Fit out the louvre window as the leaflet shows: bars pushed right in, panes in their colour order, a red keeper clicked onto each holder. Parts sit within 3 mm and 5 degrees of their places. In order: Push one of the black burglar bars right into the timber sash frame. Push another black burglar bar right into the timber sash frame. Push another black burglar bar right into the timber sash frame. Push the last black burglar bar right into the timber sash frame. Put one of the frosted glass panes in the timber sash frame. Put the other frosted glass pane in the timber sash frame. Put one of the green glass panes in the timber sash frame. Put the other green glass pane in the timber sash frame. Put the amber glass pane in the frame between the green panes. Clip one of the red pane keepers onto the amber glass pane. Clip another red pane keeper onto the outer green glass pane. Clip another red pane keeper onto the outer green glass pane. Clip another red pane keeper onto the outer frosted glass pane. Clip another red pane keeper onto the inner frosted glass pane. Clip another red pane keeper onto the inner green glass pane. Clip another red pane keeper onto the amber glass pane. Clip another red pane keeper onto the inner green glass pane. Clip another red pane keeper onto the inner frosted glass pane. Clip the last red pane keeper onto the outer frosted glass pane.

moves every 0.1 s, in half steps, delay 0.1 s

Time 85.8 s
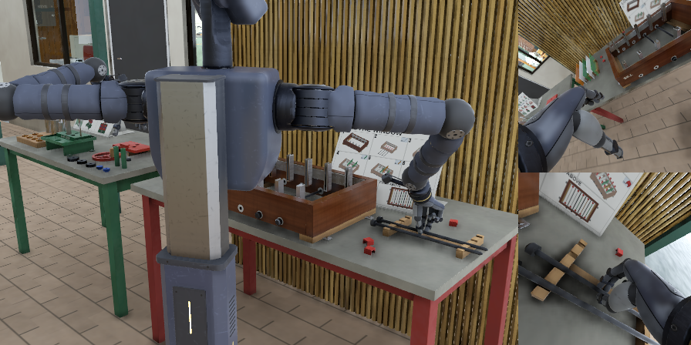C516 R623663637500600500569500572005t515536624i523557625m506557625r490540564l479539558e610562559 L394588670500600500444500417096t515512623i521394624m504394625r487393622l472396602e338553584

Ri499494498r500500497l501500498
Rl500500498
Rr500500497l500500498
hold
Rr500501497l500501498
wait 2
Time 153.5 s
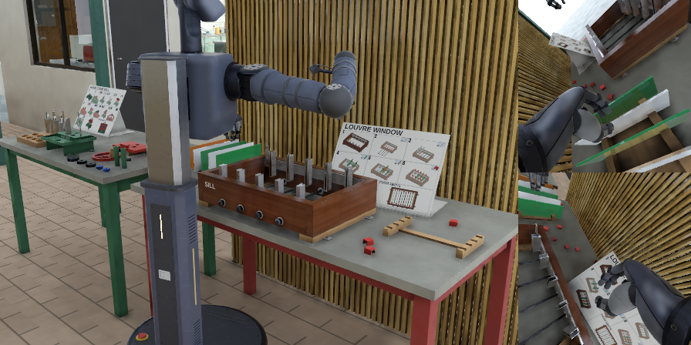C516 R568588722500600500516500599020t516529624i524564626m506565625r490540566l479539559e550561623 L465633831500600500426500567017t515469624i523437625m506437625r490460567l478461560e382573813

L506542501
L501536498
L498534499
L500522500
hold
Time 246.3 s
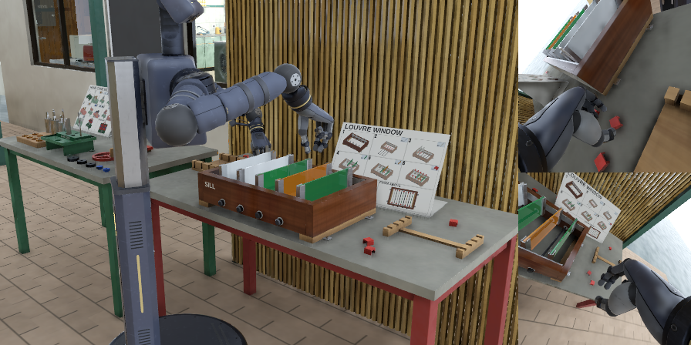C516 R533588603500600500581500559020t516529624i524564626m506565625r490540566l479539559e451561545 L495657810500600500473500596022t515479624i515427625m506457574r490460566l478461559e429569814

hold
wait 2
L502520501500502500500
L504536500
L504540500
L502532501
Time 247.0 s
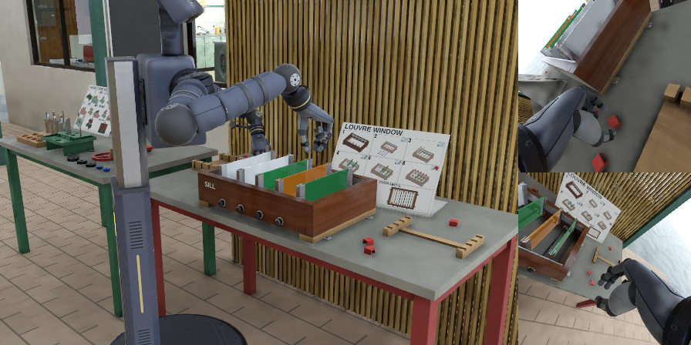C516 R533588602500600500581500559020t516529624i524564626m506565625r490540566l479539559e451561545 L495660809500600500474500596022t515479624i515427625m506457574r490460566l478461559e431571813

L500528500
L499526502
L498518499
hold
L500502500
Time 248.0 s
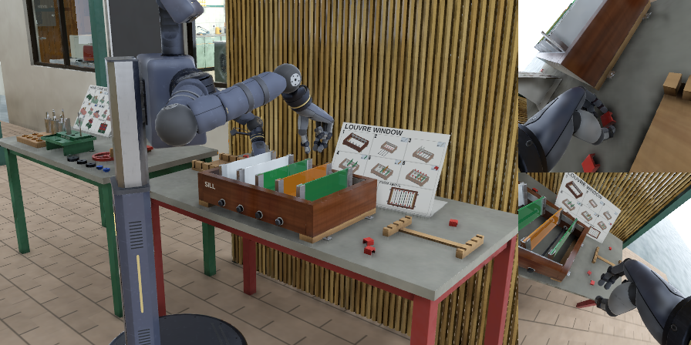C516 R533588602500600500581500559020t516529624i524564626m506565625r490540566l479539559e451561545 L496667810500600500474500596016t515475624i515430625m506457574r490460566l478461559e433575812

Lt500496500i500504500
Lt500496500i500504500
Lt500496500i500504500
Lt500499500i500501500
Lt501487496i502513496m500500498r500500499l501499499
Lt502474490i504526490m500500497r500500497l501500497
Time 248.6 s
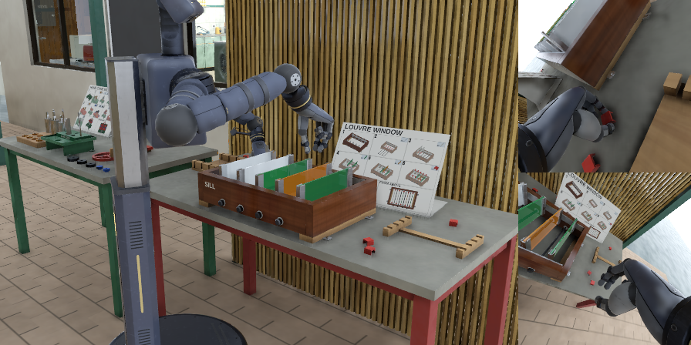C516 R533588602500600500581500559020t516529624i524564626m506565625r490540566l479539559e451561545 L496667810500600500474500596009t515470625i515435626m506457574r490460566l478461559e433575812

Lt504466484i506533484m500500497l501500497
Lm500500497r500500497l501500497
Lt504466484i507534484m500500497r500500497l501499497
Lm500500497r500500497
Lm500500497r500500497l500500498
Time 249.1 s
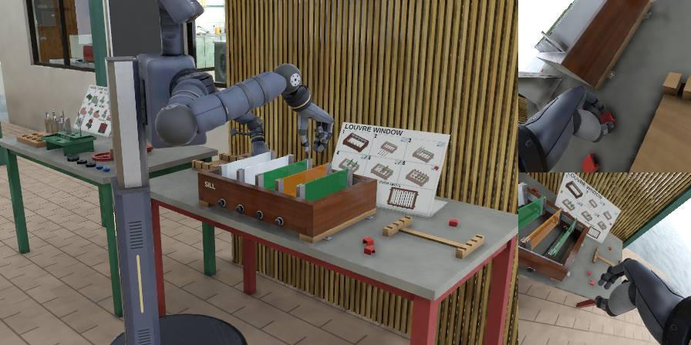C516 R533588602500600500581500559020t516529624i524564626m506565625r490540566l479539559e451561545 L496667810500600500474500596006t515467624i515436625m507456569r490460561l479460555e433575812

Lm500500497r500500497l500500498
L500496500
L500468500i507534483m500500497r499499498l500499498
L500434500e474458514
L500410500e466448515
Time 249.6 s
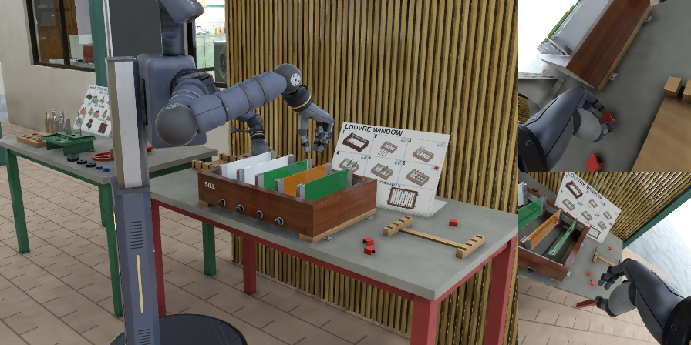C516 R533588603500600500581500559020t516529624i524564626m506565625r490540566l479539559e451561545 L496662810500600500474500596006t515467624i515436625m507456565r490459558l479460552e432573813

L501398498m500499498r500499499l500499499e466450513
L502394492
L501396483
L504404467498496499500r500498499
L506412450498494499500
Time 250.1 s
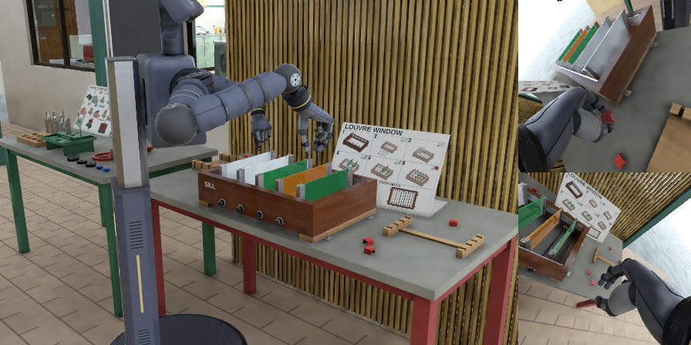C516 R533588603500600500581500559020t516529624i524564626m506565625r490540566l479539559e451561545 L496634807500600500473500596006t515467624i515436625m507455563r490458556l478459551e422561816

L508428429499492502500
L511446413499490502500
L513468400500490500500e495486502
L513482396500488500500e504486502
L512494393498488499500e515492500
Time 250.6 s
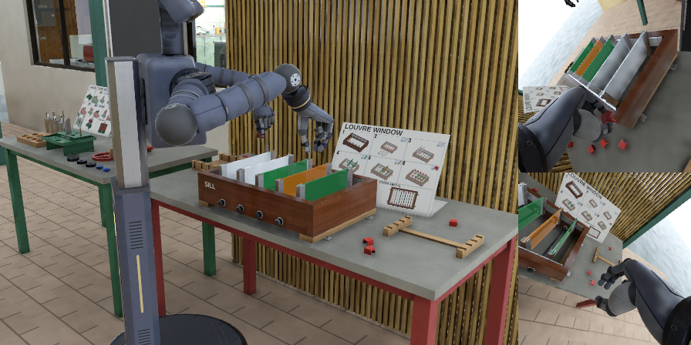C516 R533588602500600500581500559020t516529624i524564626m506565625r490540566l479539559e451561545 L499618785500600501465499594006t515467624i515436625m507455563r490457556l478459551e417556816

L513500391498488499500
L513502391498488499500
L512502393498488499500
L513502391498488499500
L513502391499488502500e564488490
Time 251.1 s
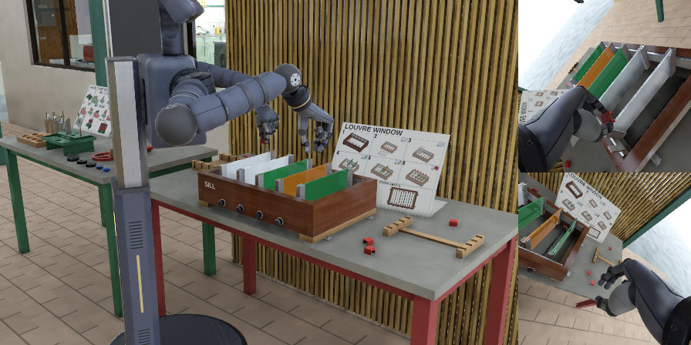C516 R533588603500600500581500559020t516529624i524564626m506565625r490540566l479539559e451561545 L502618756500600500455500589006t515467624i515436625m507455563r490457556l478459551e425555816

L513502391500486500500e575482486
L513500391498486499500e580484480
L512500393498488499500
L512500393500488500500t503467484
L513500391500488500500
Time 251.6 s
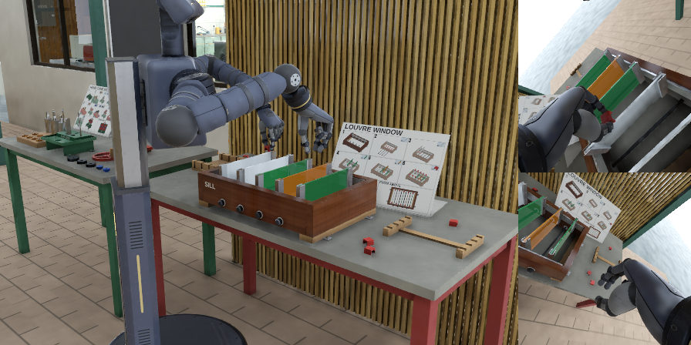C516 R533588602500600500581500559020t516529624i524564626m506565625r490540566l479539559e451561545 L506617726500600500445500584006t515467624i515436625m507455563r490457556l478459551e446553811

L513502391498486499500
L512502393498486499500
L512502393498486499500
L513502391500488500500e589512416
L513502391500488500500e585510407
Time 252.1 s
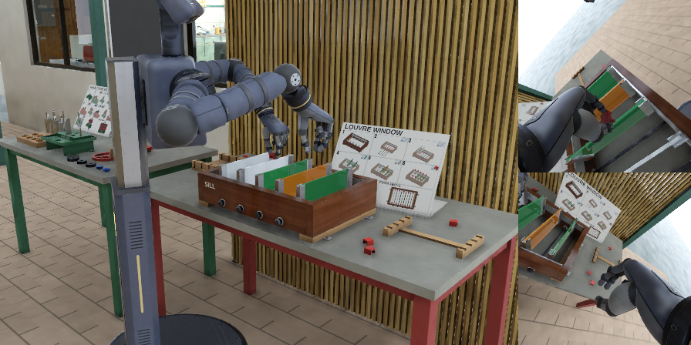C516 R533588603500600500581500559020t516529624i524564626m506565625r490540566l479539559e451561545 L510617697500600500436500576006t515467624i515436625m507455563r490457556l478459551e472556795

L512500393500488500500e574510406
L512504398498488499500e562514403
L510520416498490499500
L506536443500492500500
L501528474
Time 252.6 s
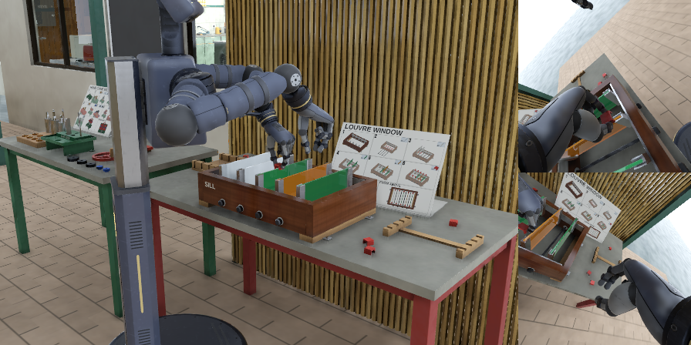C516 R533588602500600500581500559020t516529624i524564626m506565625r490540566l479539559e451561545 L513620671499600500428499570006t515467624i515436625m507455563r490457556l478459551e491560770

L501510494499500497500
hold
hold
hold
hold
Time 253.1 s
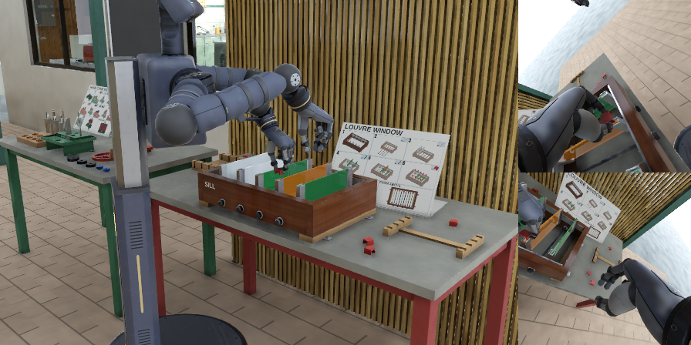C516 R533588603500600500581500559020t516529624i524564626m506565625r490540566l479539559e451561545 L513622669500600500428500569006t515467624i515436625m507455563r490457556l478459551e493563766

L498518504499498502500
L497532505497498503500
L497534505
L499528502
L500524500
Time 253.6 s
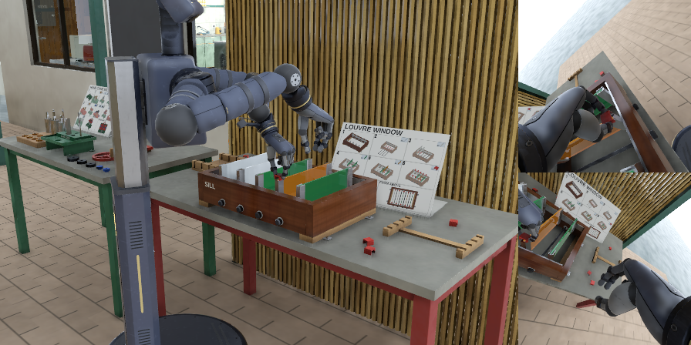C516 R533588603500600500581500559020t516529624i524564626m506565625r490540566l479539559e451561545 L513627670499600498427500568006t515467624i515436625m507455563r490457556l478459551e492567767

L498524499
L500526500
L499530502
L499530502
L501526503
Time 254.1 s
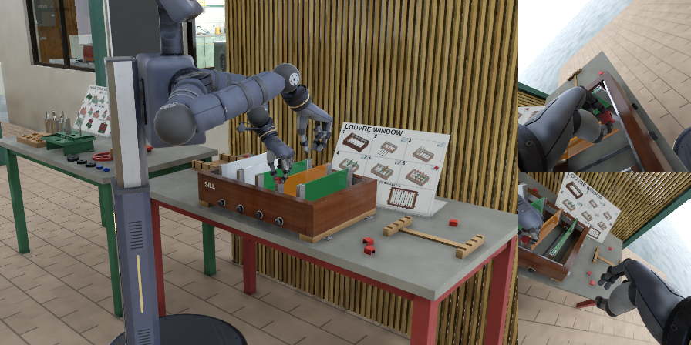C516 R532588603500600500581500559020t516529624i524564626m506565625r490540566l479539559e451560545 L513630669500600497427502569006t514467624i515437625m507455563r490457556l478459551e491570767

L501512503e503490499
L501498503
L499496502
hold
hold
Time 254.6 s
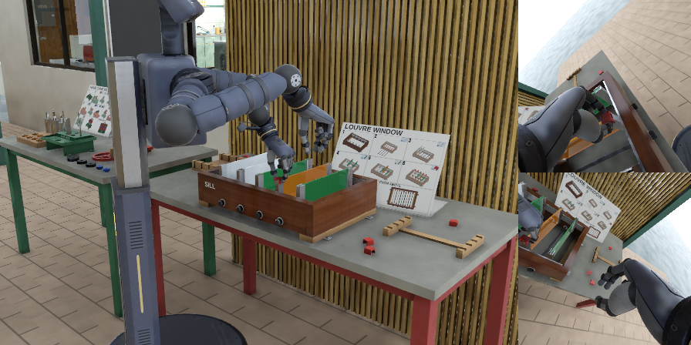C516 R533588602500600500581500559020t516529624i524564626m506565625r490540566l479539559e450561545 L513630669499600498427500569007t514468624i515437625m507455563r490457556l478459551e492569767

L499498502
hold
R499502502
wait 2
Rt500499501i500502500m500499499
Rt499490502i499513502m499492494
Rt499476502i496527502m499480476
Rt500467500i493534499m500479460
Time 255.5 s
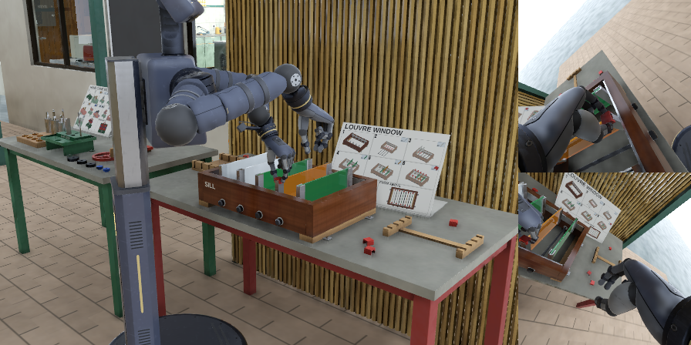C516 R533588602500600500581500559023t515527625i524568626m506562623r490540566l479539559e451561545 L513630669499600498427500569007t514468624i515437625m507455563r490457556l478459551e491569767

Rt501469497i494528496m501489463
Ri495515496m501500476
Rm500501489
Rt500497499m500500495
hold
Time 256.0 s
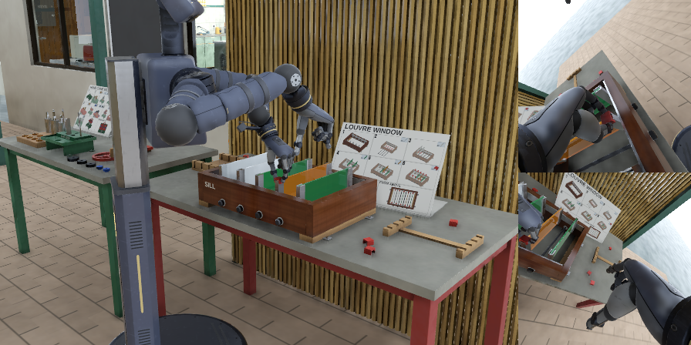C516 R533588602500600500581500559071t516489623i516605624m506544577r490540566l479539559e451561545 L513630669499600498427500569007t514468624i515437625m507455563r490457556l478459551e491569767

Rt500502501i500498501 Lt502482494i503518494
Lt501500500i500501500
Lt500501500i500499500
Lt500502500i500498500
Lt500503500i500497500
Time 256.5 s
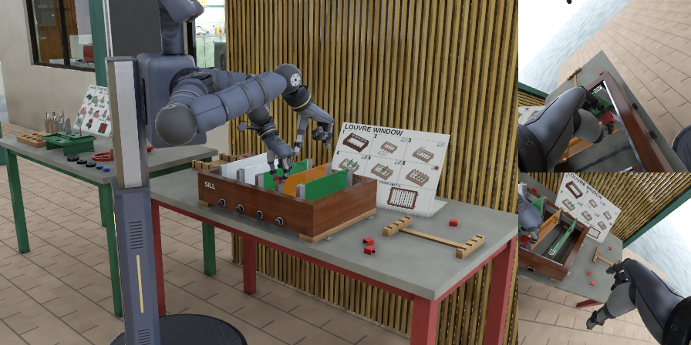C516 R533588602500600500581500559068t515490624i515603625m506543575r490540566l479539559e451560545 L513629669499600498427500569010t515470624i515434625m507455563r490457556l478459551e491569767

Lt500509500i500494500m500501503r500501502l500501501
Lt500507500i500493500m500501506r500503503l500502505
Li500497500m499500507r500501505l500501504
Lm499500506r500501503l500501503
Li500502500m500500505r500500502l501501504
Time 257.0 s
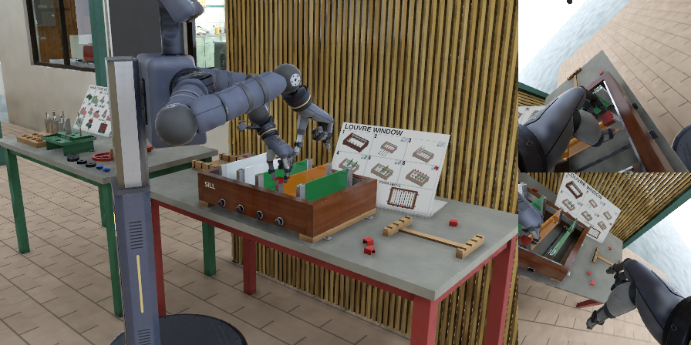C516 R533588603500600500581500559068t515490624i515603625m506543575r490540566l479539559e451561545 L513629669499600498427500568020t515478624i515428625m506456569r490459560l478460555e491568767

R505508503500496500500t500509501i500490501 L499482502500498500500i500501500r500500502l501501504
R512520508500488500500t500513501i500486501 L500444504m500500502r500500502
R523534513500480500500i500487500 L500416515500498500500m500500502r500500502
R533546520500472500500i500490500 L498406534500494500500r500500502l500500501
R540556523500466500500i500489500 L496414557500490500500r500500502e475428555
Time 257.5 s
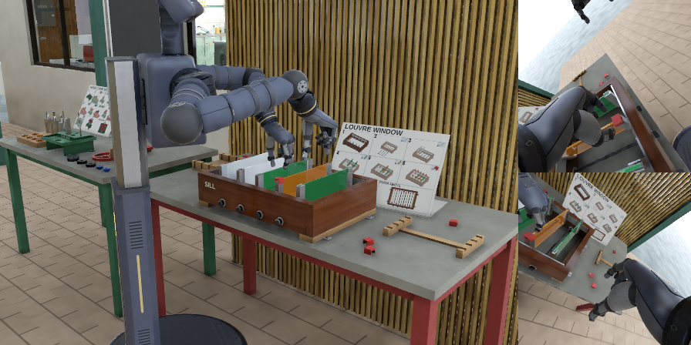C516 R537593604500600500574500567047t516504627i515588626m506543575r490540566l479539559e454560544 L513616672499600498426501567020t515478624i515428625m506457574r490459563l479461559e492562769

R542560524500464500500t499502498i499489500e560492503 L494432581502488501500r500500502
R541560526501464498500t499506499i499490500e563496507 L491452597502484501500
R541560526501464498500t500509500i500495500 L489470605500482500500r500501501
R544558525501464498500t500510500i500496500 L489480610500482500500
R544560525500462500500t500510500 L488484611501482503500
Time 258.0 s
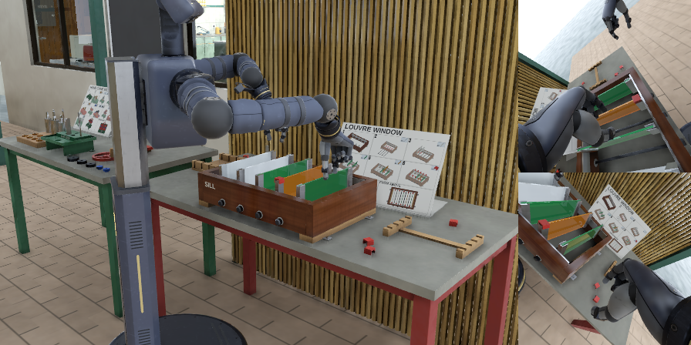C516 R548609611499600500547500588033t515511625i515575626m506543574r490540566l479539559e471557546 L510601695500600498417501556020t515478624i515428625m506457574r490460566l478461559e479550788

R544560525500462500500t500500499i500496499 L487484609501482503500e406484576
R544560525501464498500t500505499i501491498m500500498r500501499l500501499 L483484609502482501500e399486566
R542560524501464498500t500501500i500499500m500501500r500501500l500500501 L478486606502482501500e389488564
R542562524499462497500t501508499i501495499m500500499r500500499l500500499 L471486606502482501500
R542560524499462497500t500502500i499505501m500500501r500500501l500500501 L469484605502482501500
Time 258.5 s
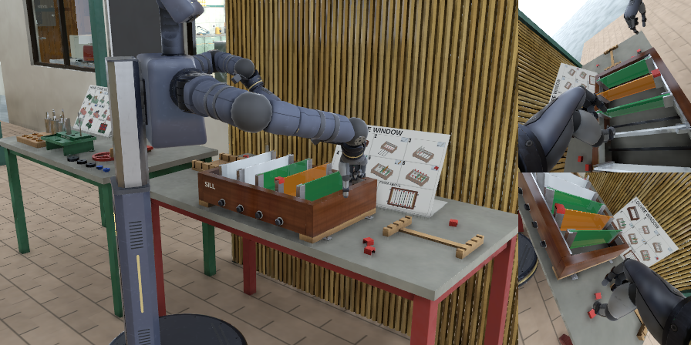C516 R560625618499600500514500599023t515519624i515569625m506543574r490541566l479539559e492556554 L505596725500600499409500541020t515478624i515428625m506457574r490460566l479461559e452548808

R545560523500462500500m500500501e576508555 L465484605500482500500
R545560523500462500500i499504501 L461486603500484500500
R545560523499462497500i500501500 L458486602502484501500
R542562524499464497500 L452486599502482501500
R545562523500464500500 L449486596502482501500
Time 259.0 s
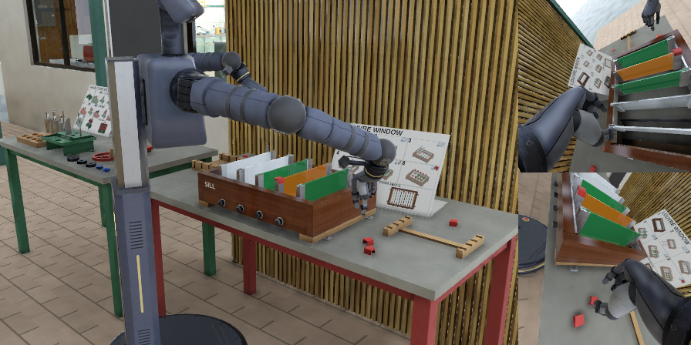C516 R572641624500600500478500598022t515521624i515573626m506543574r490540566l479539560e514561571 L495591753500600499403500526020t515478624i515428625m506457574r490460566l479461559e417551816

R537564519500468500500 L448486595502484501500
R528570515499476497500 L445486596502484501500
R518556508499486497500 L441486594500484500500
R507528503 L440486591500484500500e409526458
L442486592501484503500e427530462
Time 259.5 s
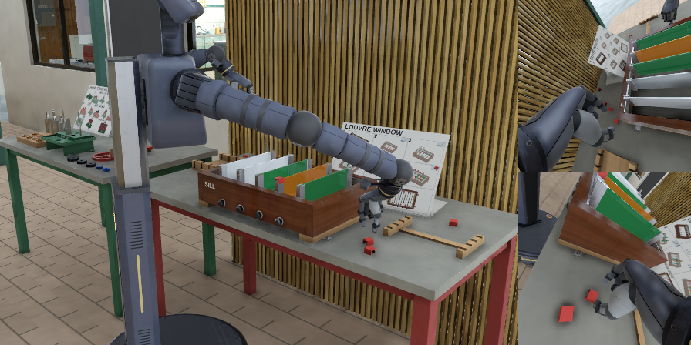C516 R579656628500600500457500590023t515520624i515573625m506543574r490540566l479539560e526574591 L480587779501600499401501510020t515478624i515428625m506457574r490460566l479461559e384556809

L441486594501486503500
R501502498500500500500 L448500584502486501500
L460522563500488500500
L477528540
L491516516502498501500
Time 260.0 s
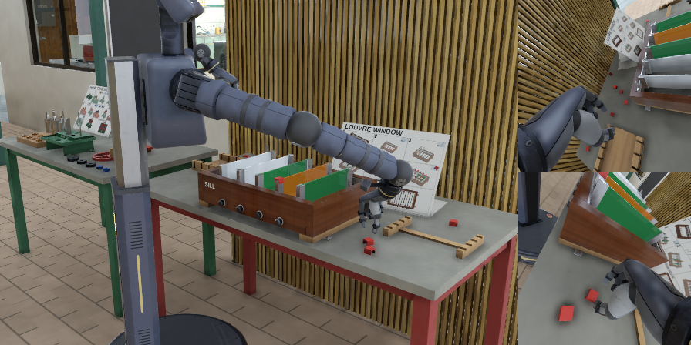C516 R579656628500600500457500590023t515520624i515573625m506543574r490540566l479539560e526574592 L467586799501600499400501499020t515478624i515428625m506457574r490460566l479461559e366562798

L498506504
hold
hold
R500520500
R499536497
